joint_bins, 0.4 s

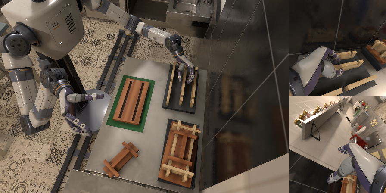R joints 31 34 -4 134 -6 -80 125, 573 -333 410, 96 27 4, 27 -96 -3, 96, tips 15 -12 123, 21 106 124, 4 106 125, -13 107 122, -28 104 102. L joints 41 28 -28 75 52 -48 46, 730 177 76, 20 -69 -69, -96 -27 0, 27, tips 15 -26 124, 21 -68 125, 4 -68 125, -12 -68 122, -28 -70 109. Torso joints 762. Base. Camera 839 -497 945, -25 46 -85, 88 48 1

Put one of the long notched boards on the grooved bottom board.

128 128 128 128 128 128 128 255 128 128 128 128 128 128 128 128 128 128 128 128 128 128 128 125 126 128 124 128 134 124 43 128 122 128 128 132 128 128 131 128 128 128 128 128 128 128 128 128 128 128
